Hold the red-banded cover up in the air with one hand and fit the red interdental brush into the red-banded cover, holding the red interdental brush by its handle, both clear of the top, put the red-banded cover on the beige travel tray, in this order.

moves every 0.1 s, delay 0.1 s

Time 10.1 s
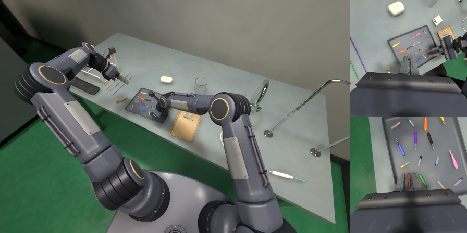C556 R467678372458587526552500585017e539584311 L431639399554583513555477420005e411568317

hold
R500499499500500500497
hold
R501499499500500500497
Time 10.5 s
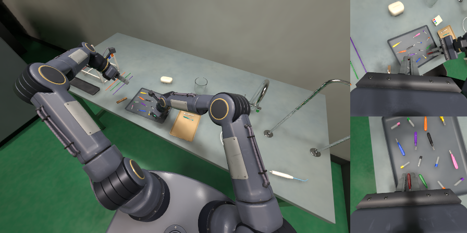C556 R466678372458587526552500586012e538584311 L431640399555583513555477420005e411568317

hold
R501499499500500500497
hold
hold
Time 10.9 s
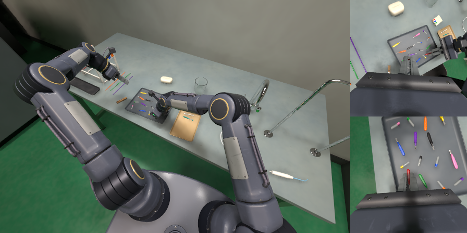C556 R467678372458587526552500586006e538584311 L431640399555583513555477420005e411568317

hold
R501492498 L506498494497497497504
R501484498500500501500 L512498487494494494500
R504476498500501502500 L522497476491492491500
R508470497499502503500 L531497468489491490500
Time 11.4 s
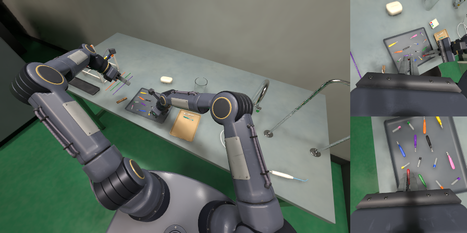C556 R467672372457586526552501585006e541580309 L437639394560579511558465427006e411565314

R512464496497506507500 L539496461488491489500e499484481
R517460495495510512500 L542496456487491489500e500483480
R521459494493512516500 L544496453485491489500e503483481
R522462492491513518500 L544496455486492490500e505485484
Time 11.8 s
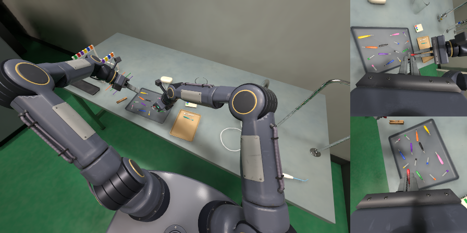C556 R474656371446580526562516577006e554571306 L455638376572570505560442445006e412557305

R523466491490514519500 L544497456486492490500
R522469491489513519500 L544497456485493490500
R522473490489511519500 L544497457485494490500
R522476489488511519500 L545497458484494491500
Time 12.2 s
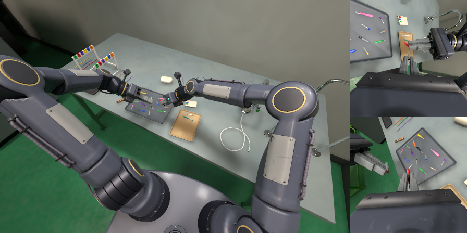C556 R484642367430567526567546558006e575569302 L474637357581558500555423466006e414551299

R520479487487510519500 L545497458483494491500e502497497
R518482486487509518500 L545497459483494490500e499501501
R514488486489507515500 L541497466483494491500e498505507
R510493487492504512500 L535497475483496492500
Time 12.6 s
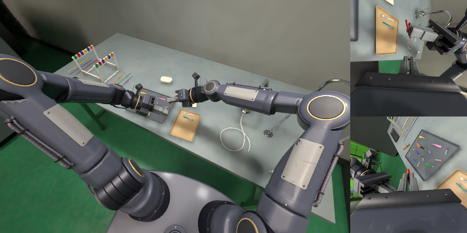C556 R491634362419552526558572538006e592573298 L493636341589546494545411493006e415551300

R506497488494503509500 L525498486486497493500
R503499489496502505500 L514499497490498495500
L505500500495499498500
R500500497
